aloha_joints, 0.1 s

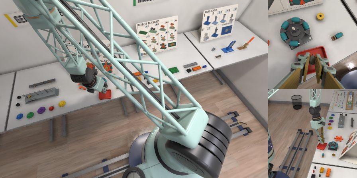R joints -35 55 130 -122 18 14, 569 268 76, 22 -16 -96, -59 -81 0, 16. Torso joints 256. Camera 43 189 919, 47 -16 -87, -32 -95 0
[-0.606, 0.954, 2.264, -2.134, 0.310, 0.236, 0.09, 0.256]

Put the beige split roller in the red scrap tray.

[-0.606, 0.979, 2.255, -2.175, 0.320, 0.281, 0.07, 0.256]
